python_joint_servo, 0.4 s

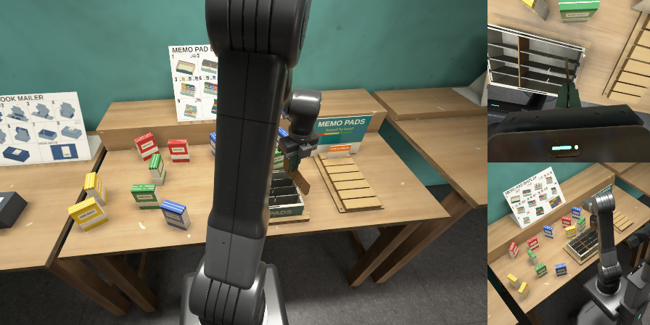R joints 23 27 98 0 55 -41, 418 -227 166, 0 -1 -100, 31 -95 0, 2. Torso joints 473. Base. Head -6 44. Camera -87 -10 698, 71 -8 -70, -11 -99 0
arm.servo_j([0.407, 0.477, 1.709, -0.008, 0.956, -0.717])
arm.gripper.move(0.002)
torso.move(0.473)
base.move(0.000, 0.000, 0.000)
head.move(-0.110, 0.771)

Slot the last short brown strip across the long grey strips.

arm.servo_j([0.285, 0.433, 1.738, -0.001, 0.975, -0.332])
arm.gripper.move(0.000)
head.move(-0.108, 0.771)
